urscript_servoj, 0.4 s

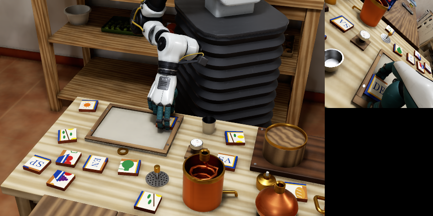R joints -33 15 137 -9 -78 46, 240 -309 789, -9 6 -99, 82 -56 -11, 63, tips 15 8 124, 24 86 125, 6 86 125, -10 39 65, -21 40 58. Torso joints 336. Base. Camera 1314 -654 1579, -80 24 -56, 29 96 0
servoj([-0.5829, 0.2649, 2.3899, -0.1644, -1.3649, 0.7990])
rq_move(88)
set_thumb([0.015, 0.008, 0.124])
set_index([0.024, 0.086, 0.125])
set_middle([0.006, 0.086, 0.125])
set_ring([-0.010, 0.039, 0.065])
set_little([-0.021, 0.040, 0.058])
set_torso([0.336])
set_base([0.000, 0.000, 0.0000])

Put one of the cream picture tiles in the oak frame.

servoj([-0.6040, 0.2174, 2.4054, -0.1931, -1.3540, 0.7681])
rq_move(89)
set_ring([-0.010, 0.040, 0.066])
set_little([-0.021, 0.039, 0.059])
set_base([0.000, 0.000, 0.0001])
